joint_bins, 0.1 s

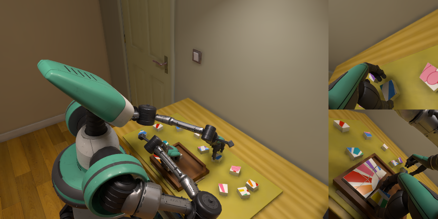R joints 67 25 -85 130 29 -94 78, 337 50 77, 0 -1 -100, 95 32 0, 38, tips 15 21 124, 24 73 125, 7 74 125, -10 41 60, -21 40 55. L joints 73 10 -76 72 30 -90 87, 600 15 58, 0 -1 -100, -88 -48 1, 55, tips 15 -12 125, 24 -82 125, 7 -82 125, -10 -40 66, -21 -39 60. Torso joints 283. Base. Camera -35 -703 947, 35 76 -55, 90 -43 -2

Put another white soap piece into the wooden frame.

126 128 126 127 125 130 128 62 128 128 128 128 128 128 128 128 128 128 128 128 128 128 128 126 128 127 127 127 130 129 97 128 128 128 128 127 128 128 127 128 128 128 128 128 128 128 128 128 128 128
